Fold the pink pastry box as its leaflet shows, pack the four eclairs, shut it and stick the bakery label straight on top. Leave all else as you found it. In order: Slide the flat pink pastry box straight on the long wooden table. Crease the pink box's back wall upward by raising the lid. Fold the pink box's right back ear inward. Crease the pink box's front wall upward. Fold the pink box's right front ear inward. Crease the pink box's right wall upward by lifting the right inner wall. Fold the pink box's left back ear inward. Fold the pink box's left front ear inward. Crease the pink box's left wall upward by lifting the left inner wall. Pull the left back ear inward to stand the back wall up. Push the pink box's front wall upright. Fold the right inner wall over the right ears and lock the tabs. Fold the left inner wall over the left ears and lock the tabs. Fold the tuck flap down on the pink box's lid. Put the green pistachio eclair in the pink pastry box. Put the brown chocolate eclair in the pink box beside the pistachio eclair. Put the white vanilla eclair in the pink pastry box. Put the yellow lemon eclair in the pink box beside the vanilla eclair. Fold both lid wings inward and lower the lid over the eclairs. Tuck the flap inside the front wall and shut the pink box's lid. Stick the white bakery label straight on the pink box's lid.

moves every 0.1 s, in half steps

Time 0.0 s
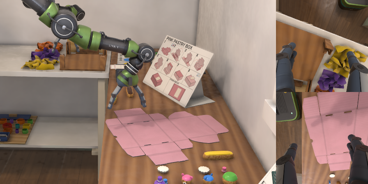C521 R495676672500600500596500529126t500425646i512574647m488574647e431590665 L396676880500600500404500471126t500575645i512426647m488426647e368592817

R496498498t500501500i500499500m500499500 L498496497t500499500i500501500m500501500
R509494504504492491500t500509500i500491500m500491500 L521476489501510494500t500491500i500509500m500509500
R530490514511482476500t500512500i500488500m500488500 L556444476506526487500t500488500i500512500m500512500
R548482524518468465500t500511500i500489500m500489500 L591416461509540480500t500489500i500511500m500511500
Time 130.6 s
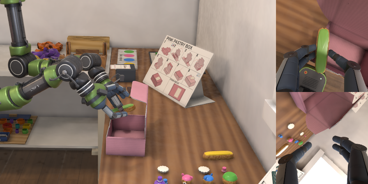C521 R493646600579542545497430572053t500464646i512535647m488535647e371648602 L488680667548586515529501404028t500523645i512478647m488477646e377647710

L518496346501558490500
L519496348501554490500
L519496355499548491500
L513496394498534494500
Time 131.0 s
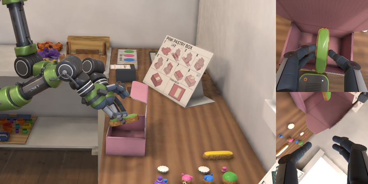C521 R493646600579542545497430572053t500464646i512535647m488535647e371648602 L491680643555583501501501400028t500523645i512478647m488477646e385646704

hold
L500498478
hold
hold
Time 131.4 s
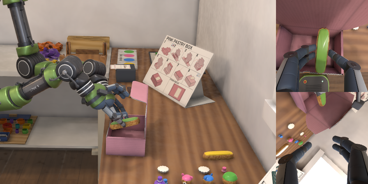C521 R493646600579542545497430572053t500464646i512535647m488535647e371648602 L492679637556583497495500400028t500523645i512478647m488477646e388645701

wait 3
L499498503
hold
hold
L503510501499500503500
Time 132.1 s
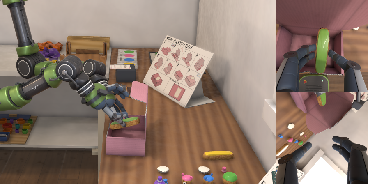C521 R493646600579542545497430572053t500464646i512535647m488535647e371648602 L492679638556583497495500400028t500523645i512478647m488477646e388645701

L507520500500498504500
L513530499500496507500
L516536499499496510500
L516554499500498522500
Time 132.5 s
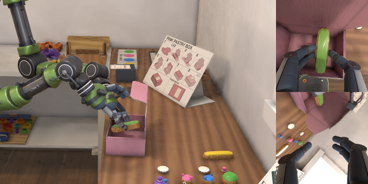C521 R493646600579542545497430572053t500464646i512535647m488535647e371648602 L494684637553585498497500400028t500523645i512478647m488477646e391644700

L516572499501500535500
L513580499501500539500
L510576501501500539500
L504562502501500528500
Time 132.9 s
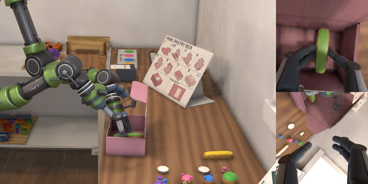C521 R493646600579542545497430572053t500464646i512535647m488535647e371648602 L496696637536593499497500400028t500523645i512478647m488477646e400641696

L499544503t500497499i500504499m500503499
L497524502t500499500i500501500m500501500
Lt500501500i500499500m500499500
Lt500502500i500498500m500498500
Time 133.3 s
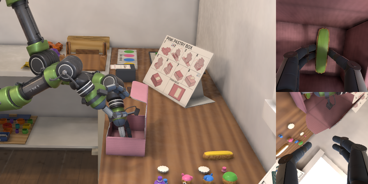C521 R493646600579542545497430572053t500464646i512535647m488535647e371648602 L496702637529596499497500400029t500523645i512477647m488477647e404639695

Lt500503500i500496500m500496500
Lt500503500
Lm500498500
Lt500502500
L498498501497500499500
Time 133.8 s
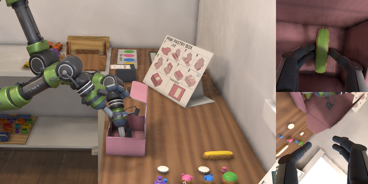C521 R493646600579542545497430572053t500464646i512535647m488535647e371648602 L496702637529596499497500400037t500527645i512474647m488473647e404639695

L497496502492502498500
L498494504485504498500
L498492504479506497500
L498490504475508497500t500501500i500498500m500499500
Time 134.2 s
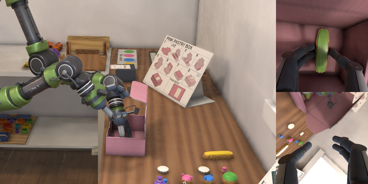C521 R493646600579542545496430572053t500464646i512535647m488535647e371648602 L496701637530595493495494400037t500528645i512473647m488473647e403640696

L498490504467510500500
L496490505462514503500t500496500i500505500m500504500
L498492508461512506500m500505500
L500494512467510507500t500495500m500505500
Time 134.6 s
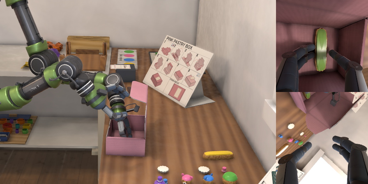C521 R493646600579542545497430572053t500464646i512535647m488535647e371648602 L496700637528592473489475404033t500526645i512475647m488475647e402641700

L502498515471508507500t500498500i500502500m500502500
L501498513472508508500
L501498502467508512500
L499496487464508514500
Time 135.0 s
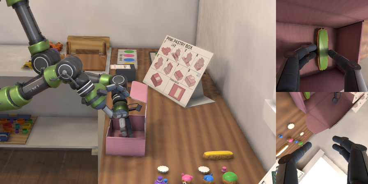C521 R493646600579542545497430572053t500464646i512535647m488535647e371648602 L496700639522588457487459410029t500524645i512478647m488477647e405640702

L499496472472506511500
L496496464
L497498462
L495496463
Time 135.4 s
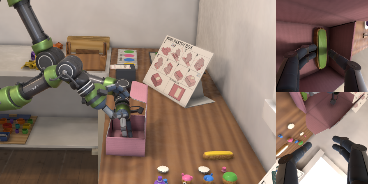C521 R493646600579542545497430572053t500464646i512535647m488535647e371648602 L496699633517583446487448416029t500524645i512477647m488477647e409638701

L495492477498500501500
L497484495
hold
L499490506500500500500
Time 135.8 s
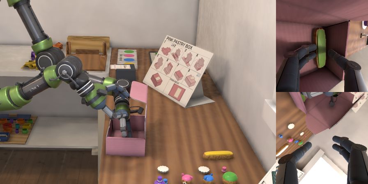C521 R493646600579542545497430572053t500464646i512535647m488535647e371648602 L496698631516582446487447416029t500524645i512477647m488477647e409638700

L498496504
hold
hold
L495490503511500488500
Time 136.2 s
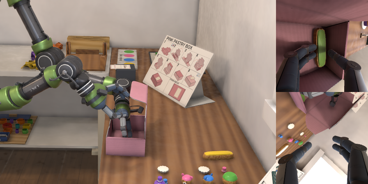C521 R493646600579542545497430572053t500464646i512535647m488535647e371648602 L496697631516582446487447416029t500524645i512477647m488477647e409638700

L493482504521498477500
L489476505530496469500
L484466508531496466500t500504500i500496500m500496500
L464436521524492475500t500513500i500488500m500488500
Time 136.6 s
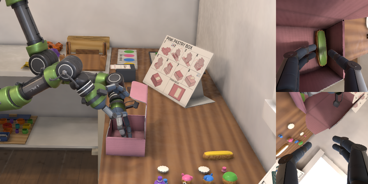C521 R493646600579542545496430572053t500464646i512535647m488535647e371648602 L494694632530586459481463409032t500525645i512476647m488476647e401641701

L446410542515486486500t500512500m500488500
L449412583511472495500
L464436623510458501500
L486466652509446504500
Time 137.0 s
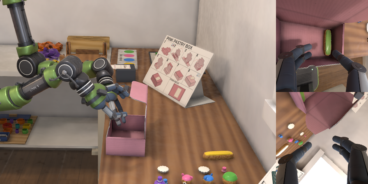C521 R493646600579542545496430572053t500464646i512535647m488535647e371648602 L488681646539587471495470405053t500536645i512466647m488465647e387646706

L500484666509440504500
L507492671509440506500
L508496673509440506500
L510496672510440508500
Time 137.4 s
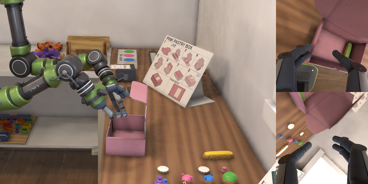C521 R493646600579542545496430572053t500464646i512535647m488535647e371648602 L489680673543590488526475407054t500536645i512466647m488465647e377647711

L510498672510438508500
L511498673510438508500
L511498673508438509500
L510498674508440509500
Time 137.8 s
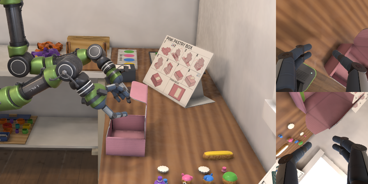C521 R493646600579542545496430572053t500464646i512535647m488535647e371648602 L491680701539592506557481420054t500536645i512466647m488465647e374647712

L512498675506440510500
L512496675506440510500
L512496675505440511500
L512498675505438511500
